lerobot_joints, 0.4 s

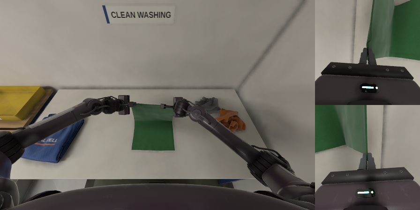R joints 26 30 -47 96 -20 -62 -19, 595 -113 1030, 65 0 -76, 76 0 65, 3. L joints 48 51 -72 91 -24 -15 5, 611 153 1031, 59 -42 -69, -76 0 -65, 4. Torso joints 937. Base. Head 0 52. Camera 131 1 1641, 61 0 -79, 0 -100 0
{"right_j1.pos": 26.5, "right_j2.pos": 30.3, "right_j3.pos": -47.3, "right_j4.pos": 95.9, "right_j5.pos": -19.5, "right_j6.pos": -62.3, "right_j7.pos": -18.9, "right_grip.pos": 3, "left_j1.pos": 47.8, "left_j2.pos": 51.1, "left_j3.pos": -72.4, "left_j4.pos": 90.9, "left_j5.pos": -24.2, "left_j6.pos": -14.6, "left_j7.pos": 4.9, "left_grip.pos": 4, "t1.pos": 936.7, "forward.pos": 0.0, "left.pos": 0.0, "turn_left.pos": 0.0, "pan.pos": 0.0, "tilt.pos": 52.0}

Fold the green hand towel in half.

{"right_j1.pos": 24.2, "right_j2.pos": 35.7, "right_j3.pos": -57.0, "right_j4.pos": 100.1, "right_j5.pos": -8.6, "right_j6.pos": -61.3, "right_j7.pos": -18.7, "right_grip.pos": 6, "left_j1.pos": 41.9, "left_j2.pos": 54.2, "left_j3.pos": -74.8, "left_j4.pos": 95.4, "left_j5.pos": -16.8, "left_j6.pos": -16.0, "left_j7.pos": 2.5, "left_grip.pos": 0, "t1.pos": 936.9, "forward.pos": -0.1, "left.pos": 0.0, "turn_left.pos": 0.0, "pan.pos": -0.1, "tilt.pos": 52.0}
